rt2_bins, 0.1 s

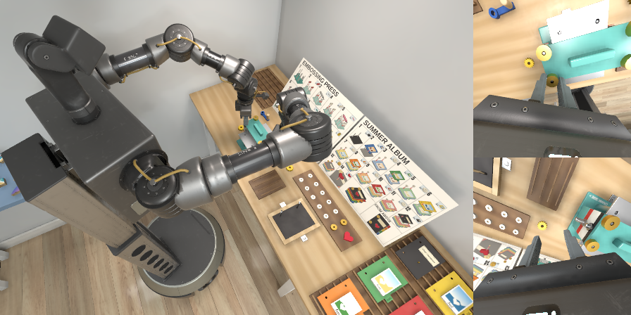R 568 -259 151, 0 0 -100, -30 95 0, 46. L 575 -28 153, 0 0 -100, -72 -70 0, 22. Base. Camera 30 -571 1027, 36 41 -84, 72 -70 -4

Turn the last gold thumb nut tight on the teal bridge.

0 128 128 128 128 128 128 149 128 128 128 128 128 85 221 128 128 128
